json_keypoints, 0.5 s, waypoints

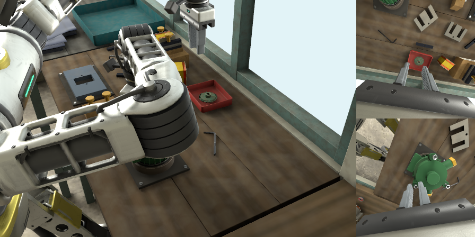R 317 62 160, 0 0 -100, 46 89 0, 15. L 476 322 216, 0 0 -100, -32 95 0, 34. Base. Camera 326 -605 679, 8 79 -60, 99 -12 -3
{"right": {"points": [316.4, 62.3, 279.6, 308.6, 46.3, 159.6, 324.9, 77.8, 159.6]}, "left": {"points": [475.3, 322.5, 336.4, 466.9, 347.7, 216.3, 484.3, 297.0, 216.4]}, "base": [0.0, 0.0, 0.000]}

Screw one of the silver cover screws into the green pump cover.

{"right": {"points": [316.6, 62.1, 279.1, 317.4, 50.5, 159.1, 315.9, 73.5, 159.1]}, "left": {"points": [474.7, 322.3, 336.6, 466.2, 347.6, 216.5, 483.6, 296.9, 216.6]}, "base": [-0.4, 0.0, 0.000]}
